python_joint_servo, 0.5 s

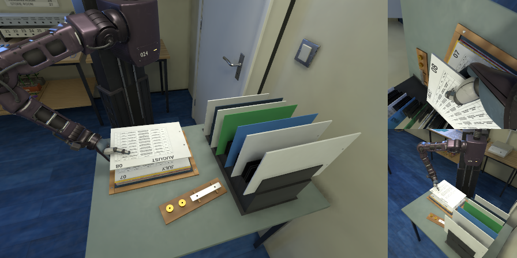R joints -28 88 -53 113 80 43 140, 282 -307 107, 81 58 11, 21 -11 -97, 0, tips 12 33 104, 18 47 105, 3 45 105, -11 42 102, -23 43 91. Torso joints 738. Base. Camera 703 -518 660, -39 61 -70, 81 59 6
arm.servo_j([-0.480, 1.531, -0.922, 1.971, 1.399, 0.747, 2.438])
arm.gripper.move(0.000)
arm.move_thumb(0.012, 0.033, 0.104)
arm.move_index(0.018, 0.047, 0.105)
arm.move_middle(0.003, 0.045, 0.105)
arm.move_ring(-0.011, 0.042, 0.102)
arm.move_little(-0.023, 0.043, 0.091)
torso.move(0.738)
base.move(0.000, 0.000, 0.000)

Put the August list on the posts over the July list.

arm.servo_j([-0.476, 1.494, -0.919, 1.950, 1.403, 0.747, 2.424])
arm.move_thumb(0.012, 0.043, 0.101)
arm.move_index(0.017, 0.040, 0.102)
arm.move_middle(0.004, 0.043, 0.104)
arm.move_ring(-0.010, 0.040, 0.101)
base.move(0.000, 0.000, 0.001)
